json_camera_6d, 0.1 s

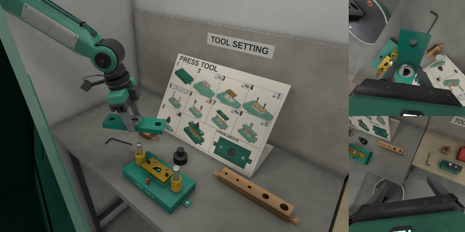R 284 143 244, 7 52 85, 99 8 -13, 110. L -121 17 682, 22 83 52, 16 -56 82, 56. Base. Camera 555, 0 -83 -56
{"right": {"position": [0.284, 0.143, 0.244], "rotation": [0.135, -0.853, 0.504, 0.989, 0.082, -0.126], "gripper": 0.110}, "left": {"position": [-0.121, 0.017, 0.682], "rotation": [-0.962, 0.100, 0.254, 0.158, -0.556, 0.816], "gripper": 0.056}, "base": [0.000, 0.000, 0.000]}

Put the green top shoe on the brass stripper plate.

{"right": {"position": [0.284, 0.143, 0.244], "rotation": [0.136, -0.854, 0.503, 0.989, 0.083, -0.125], "gripper": 0.110}, "left": {"position": [-0.095, 0.029, 0.644], "rotation": [-0.907, -0.007, 0.420, 0.360, -0.530, 0.768], "gripper": 0.041}, "base": [0.000, 0.000, 0.000]}
